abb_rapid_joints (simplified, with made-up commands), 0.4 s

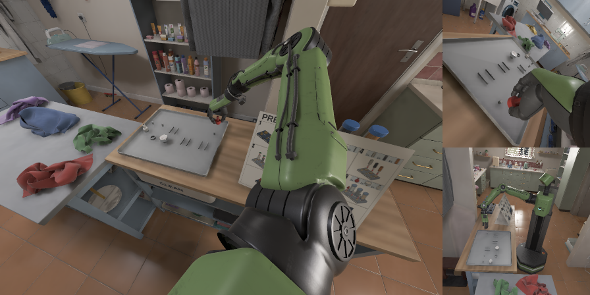R joints -47 119 72 40 85, 510 -499 95, 4 -7 -100, 76 65 -1, 22, tips 15 28 124, 24 65 125, 6 66 125, -10 42 56. Torso joints 629. Base. Head -49 48. Camera 102 -59 562, 44 -50 -75, -75 -66 0
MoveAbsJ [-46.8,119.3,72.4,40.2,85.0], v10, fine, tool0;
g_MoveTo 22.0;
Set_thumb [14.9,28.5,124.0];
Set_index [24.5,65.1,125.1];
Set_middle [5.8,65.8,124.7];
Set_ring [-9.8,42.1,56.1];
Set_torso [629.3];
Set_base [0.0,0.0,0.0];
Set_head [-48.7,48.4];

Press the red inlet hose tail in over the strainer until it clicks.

MoveAbsJ [-45.6,118.9,70.2,53.7,76.3], v150, fine, tool0;
g_MoveTo 7.0;
Set_thumb [16.8,46.1,118.2];
Set_index [22.4,55.9,122.2];
Set_middle [6.3,57.6,121.8];
Set_ring [-9.8,41.3,56.5];
